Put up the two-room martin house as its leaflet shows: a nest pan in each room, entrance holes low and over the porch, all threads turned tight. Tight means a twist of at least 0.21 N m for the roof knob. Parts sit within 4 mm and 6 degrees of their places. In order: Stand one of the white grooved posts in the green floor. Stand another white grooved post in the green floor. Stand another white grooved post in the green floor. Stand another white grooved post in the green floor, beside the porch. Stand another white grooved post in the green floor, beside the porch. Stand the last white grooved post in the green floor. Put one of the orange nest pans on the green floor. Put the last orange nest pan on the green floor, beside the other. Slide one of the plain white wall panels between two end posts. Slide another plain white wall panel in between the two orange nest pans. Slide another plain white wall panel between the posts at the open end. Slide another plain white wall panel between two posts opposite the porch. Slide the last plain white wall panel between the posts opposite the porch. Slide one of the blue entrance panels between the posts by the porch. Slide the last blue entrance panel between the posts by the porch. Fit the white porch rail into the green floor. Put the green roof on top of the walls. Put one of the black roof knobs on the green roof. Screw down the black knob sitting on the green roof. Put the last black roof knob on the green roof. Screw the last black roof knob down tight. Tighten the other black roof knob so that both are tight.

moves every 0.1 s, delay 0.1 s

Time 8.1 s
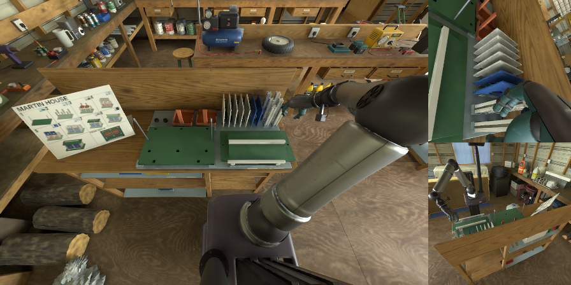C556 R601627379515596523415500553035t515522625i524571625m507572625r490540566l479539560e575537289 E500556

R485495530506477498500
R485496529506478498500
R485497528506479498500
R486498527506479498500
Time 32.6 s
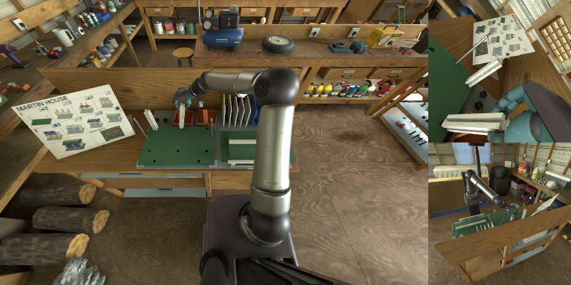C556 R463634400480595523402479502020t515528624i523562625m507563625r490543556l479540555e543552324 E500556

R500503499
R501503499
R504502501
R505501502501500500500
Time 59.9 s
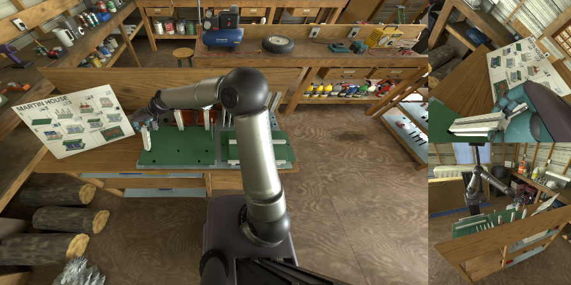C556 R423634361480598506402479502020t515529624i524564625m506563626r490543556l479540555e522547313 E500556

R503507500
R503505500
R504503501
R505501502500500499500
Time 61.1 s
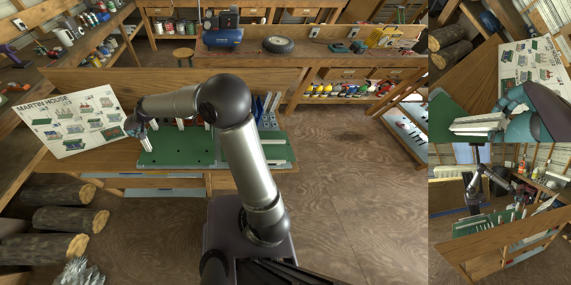C556 R418637355494597522400495496020t515529624i524564625m506563626r490543556l479540555e510544302 E500556

R499505497502500499500
R501504499
hold
hold
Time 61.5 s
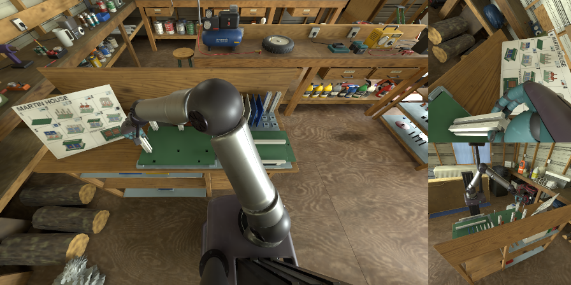C556 R416638353499596527400500496020t515529624i524564625m506563626r490543556l479540555e507544299 E500556

hold
Rt500510498i499496499m500494498l500499501
Rt499500500i500499500m500499500l500500501
Rt500498500i500502500m500502500l500501500
Rt500497500i500504500m500504500l500501499
Rt500494500i500508500m500509500r500499502l501500501
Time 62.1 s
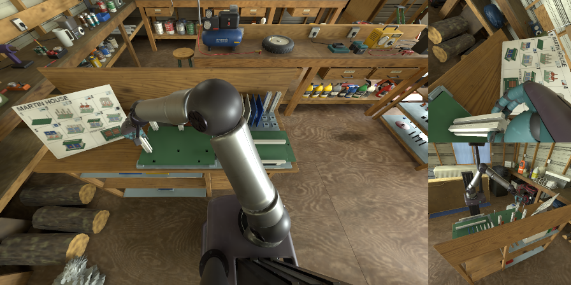C556 R416639353499596527400500496023t514527625i524565625m506564626r490544556l478540556e507544300 E500556

Ri500506500m500507499r500497504l500500502
Rt500497499r500498506
Rr500499503l500500502
R501494499t501500500r500500502
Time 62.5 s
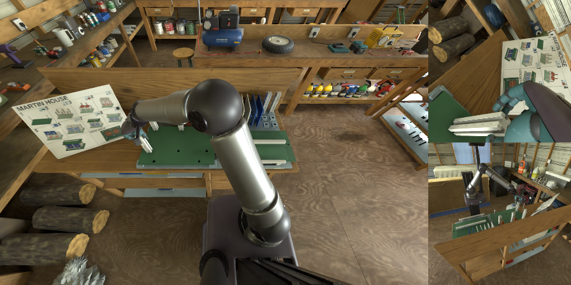C556 R416639353499596527400500496036t514521625i524572625m506572625r490541560l478540557e507544300 E500556

R501485499m500499500r500500502
R501475499
R501468498r500500502l501499501
R501465499r500500502
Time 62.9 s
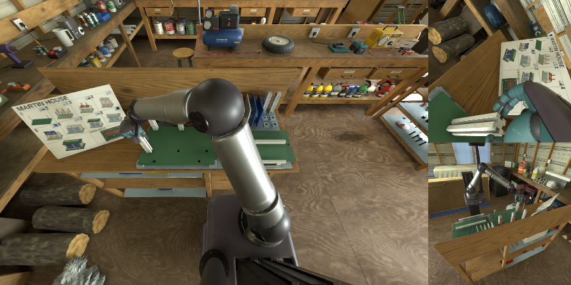C556 R416636353499596527400500496036t515521624i524572625m506572625r490541562l478540559e508543298 E500556

R501466499r500500502
R501473499r500500502
R501484499
R502493499r500499501
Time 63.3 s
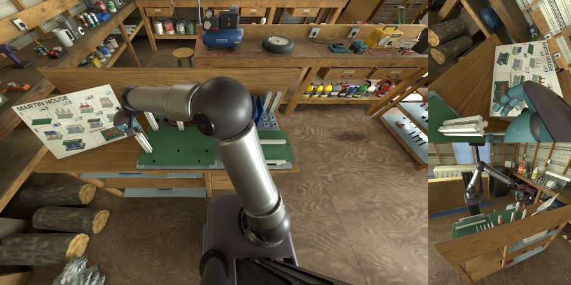C556 R416625353499596527400500496035t515521625i524572625m506572625r490541565l479539560e510541295 E500556

hold
hold
hold
B500497500
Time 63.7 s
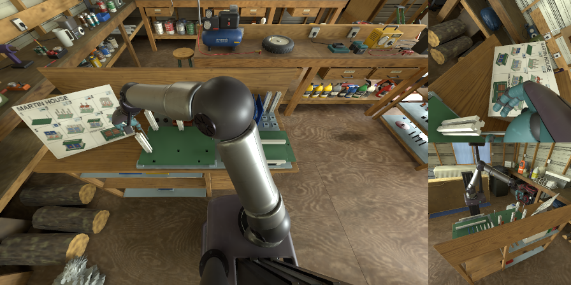C556 R416622353499596527400500496035t515521625i524572625m506572625r490540566l479539560e511540294 E500556

B500489500
B500478500
B500466500
R503498499 B501455500
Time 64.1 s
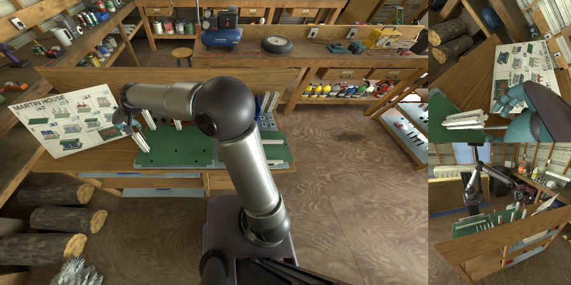C556 R417622353499596527400500496035t515521625i524572625m506572625r490540566l479539560e510540294 E500556

B501446500
B501439499
B500435499
B500433500
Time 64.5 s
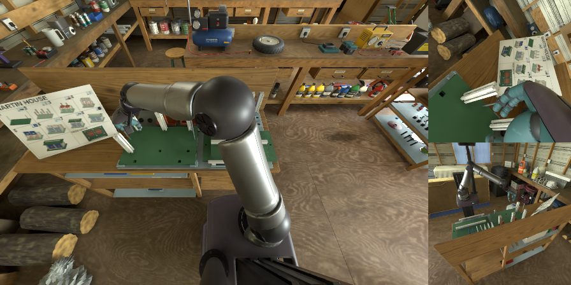C556 R416622353499596527400500496035t515521625i524572625m506572625r490540566l479539560e508540294 E500556

B501433500
B501436500
B501441499
B500447499
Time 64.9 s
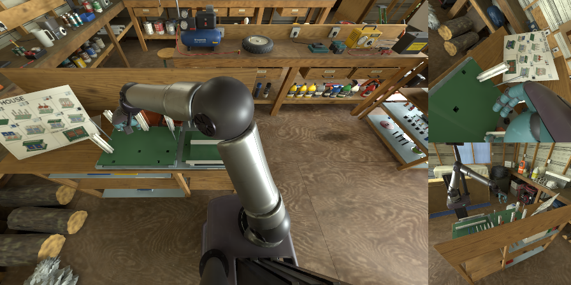C556 R416622353499596527400500496035t515521625i524572625m506572625r490540566l479539560e507540294 E500556

B500456500
B500466500
B500478500
B500489500
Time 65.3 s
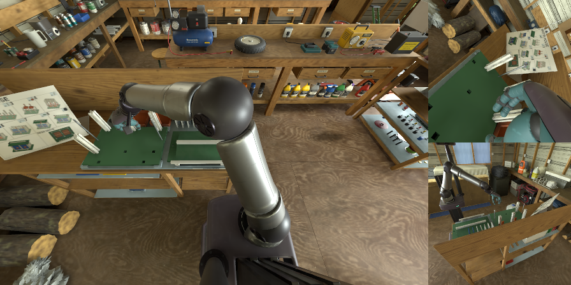C556 R415622353499596527400500496035t515521625i524572625m506572625r490540566l479539560e508540294 E500556

hold
hold
hold
hold
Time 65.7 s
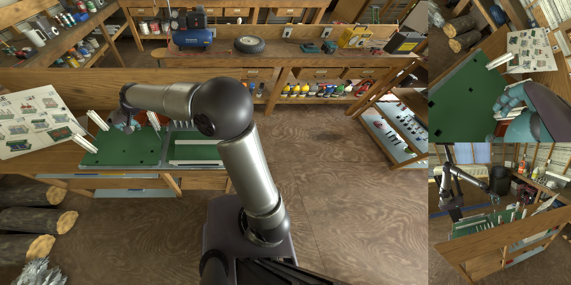C556 R416622353499596527400500496035t515521625i524572625m506572625r490540566l479539560e510540294 E500556

hold
hold
hold
R512498504
R525497509501500500500
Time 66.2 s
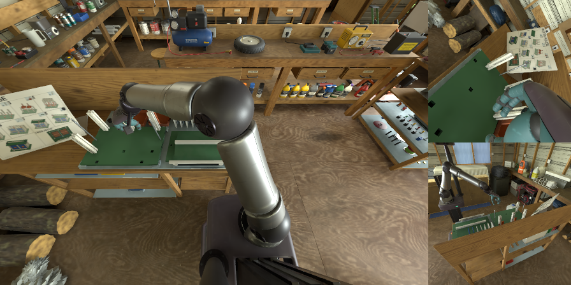C556 R416622353499596527400500496035t515521625i524572625m506572625r490540566l479539560e510540294 E500556

R542496517502500500500
R552496522502501500500
R557496527502501500500
R558496529502501500500
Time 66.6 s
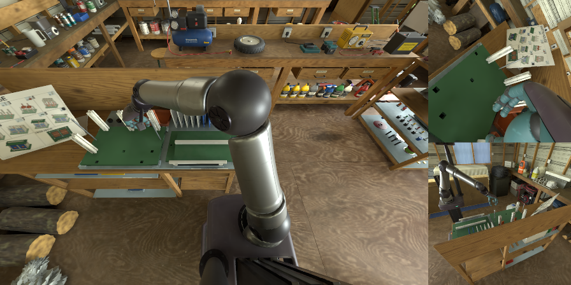C556 R427621359499596529400500496035t515521625i524572625m506572625r490540566l479539560e518537295 E500556

R557497532502500500500
R556497534503500500500
R555498537
R554499538502501500500
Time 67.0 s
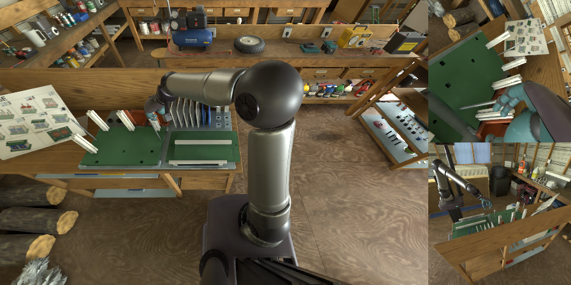C556 R447620370499595532400500497035t515521625i524572625m506572625r490540566l479539560e528535296 E500556

R553499540502501500500e515503511
R552500540502501500500
R552500540503501500500
R552499540503501500500
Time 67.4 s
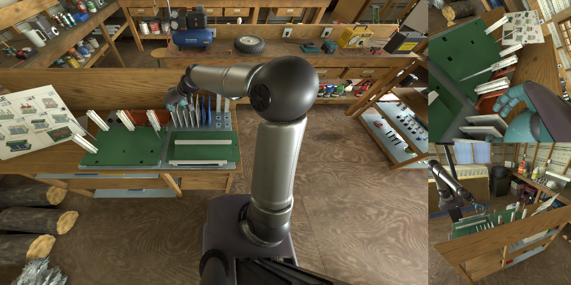C556 R465620384499594534400500497035t515521625i524572625m506572625r490540566l479539560e534536300 E500556

R552499540503501500500
R552499540
R551501541502500500500
R551503542503501500500
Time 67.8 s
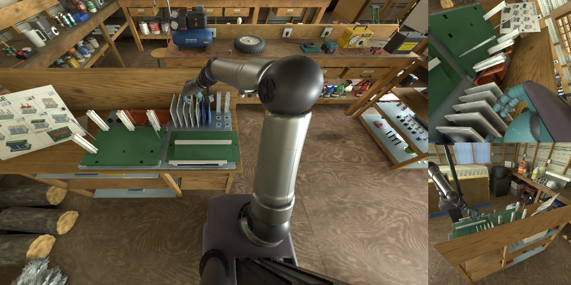C556 R483620398499593537400500498035t515521625i524572625m506572625r490540566l479539560e540538306 E500556

R548506544
R545510545503501500500
R541515547
R538519547503500500500
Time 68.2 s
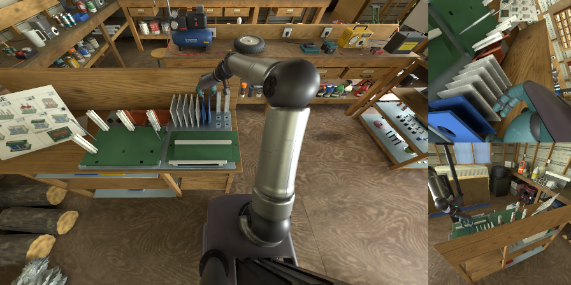C556 R499622413500592539400500499035t515521625i524572625m506572625r490540566l479539560e545545315 E500556

R533521542e507532533
R526522534503501500500
R517522523
R510523513
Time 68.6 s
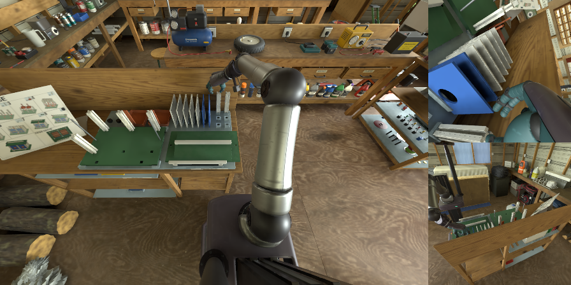C556 R511629428500591541400500499035t515521625i524572625m506572625r490540566l479539560e549555327 E500556

R505521506
R502519501
R501513499500500500500
hold
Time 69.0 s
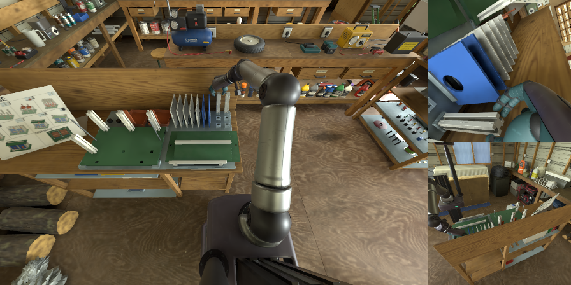C556 R513637432500591542400500500035t515521625i524572625m506572625r490540566l479539560e550560331 E500556

R501501499
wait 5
R500499499
hold
hold
Rt500505500i500495500m500496500
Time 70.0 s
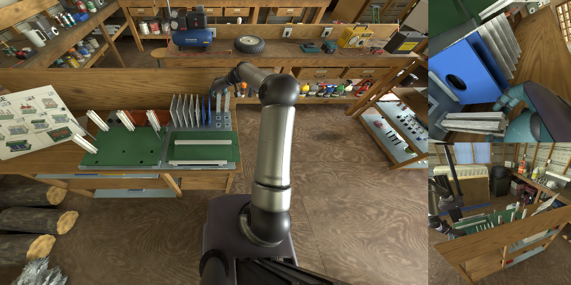C556 R513639433500591542400500500035t515521625i524572625m506572625r490540566l479539560e550561331 E500556

hold
Rt500505500i500495500m500496500
Rt500505500i500495500m500496500
Rt500505500i500495500m500496500
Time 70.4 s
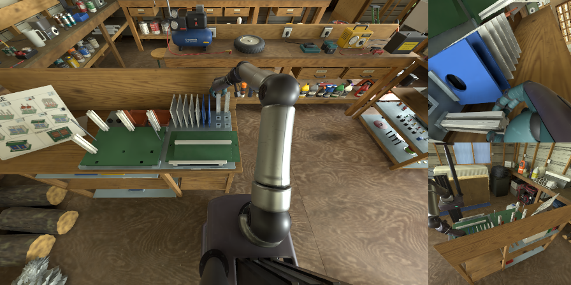C556 R513639433500591542400500500026t515526625i524567625m506568625r490540566l479539560e550561331 E500556

Rt499500500i500499500m500496500
Rt500505498i499498499m500499499
Rt501514496i499495498m500496498r500501498l500501498
Rt502521494i499491498m500493497r500500497l501500497
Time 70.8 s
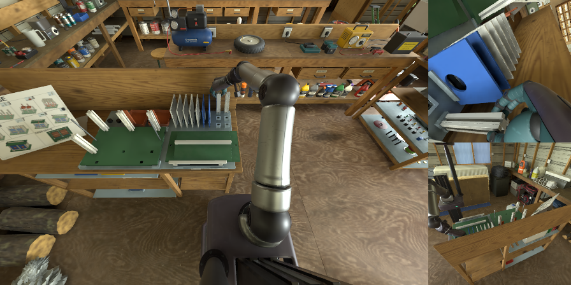C556 R513639433500591542400500500022t515528624i524564625m506565625r490540566l479539559e550561331 E500556

Rt502520494i499491497m500491497r500500497l501500497
R501493498i498490497r500500497l501500497
R501483498m499490496r500500497
R501470498r500500497l500500498
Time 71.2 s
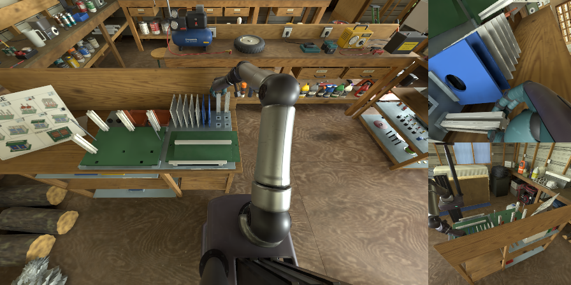C556 R513639432500591542400500500020t516530624i524564625m506565625r490540562l479539556e550561331 E500556

R500459499i499490497r500500497l500500498
R500450499
R501441499499500501500t501519494m500491497r500501498l500501498
R501435499498500502500
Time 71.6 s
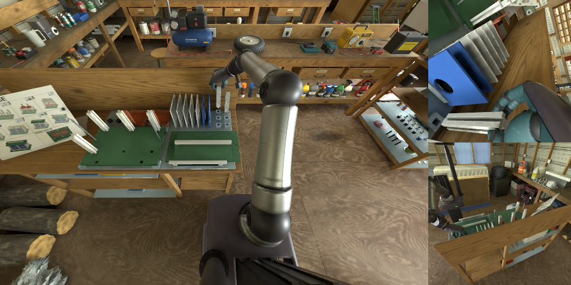C556 R513624432500591542400500500020t515530624i523564625m506565625r490540559l479540553e549557328 E500556

R500432499498500502500
R494435495498500502500r499501499l500501499
R485439489498500502500
R472449482498500502500
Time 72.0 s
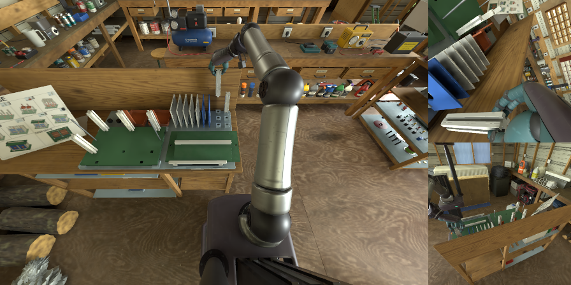C556 R512602432498592540400498500020t515530624i524564625m506565625r490541557l478541552e548555327 E500556

R460462475498500502500r500501499l500501499
R450477469498500502500
R445489466498500503500
R444496465498499503500e479482478
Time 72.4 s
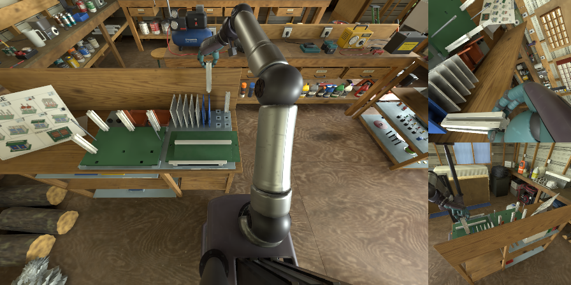C556 R498589423496592538400495500020t515530624i524564625m506565625r490542556l478542551e543550322 E500556

R444499466498499503500
R444499466498500502500
R443499465498500502500
R443498465498500502500
